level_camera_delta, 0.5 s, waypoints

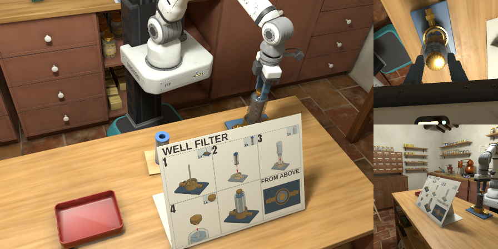R 294 775 958, -1 100 0, 15 0 -99, 41. Camera 956, 4 70 71, 100 -6 0

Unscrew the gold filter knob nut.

R500500500500500500460
